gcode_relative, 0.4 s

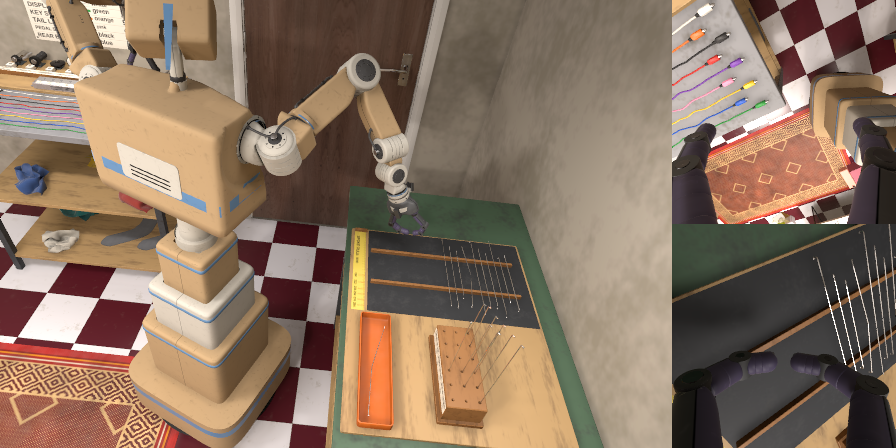R 288 -589 88, 14 -39 -91, -5 -92 39, 10, tips 0 -14 130, 0 13 130. L 349 469 245, 0 0 -100, -1 -100 0, 126, tips 0 75 146, 0 -74 147. Base. Camera -744 -770 1030, 68 28 -68, 46 -88 9

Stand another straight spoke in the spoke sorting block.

T1 G91 G1 X35.6 Y33.2 Z-28.8 A7.0 B7.5 C19.3 S10.5
T2 G91 G1 X0.4 Y0.2 Z-0.2
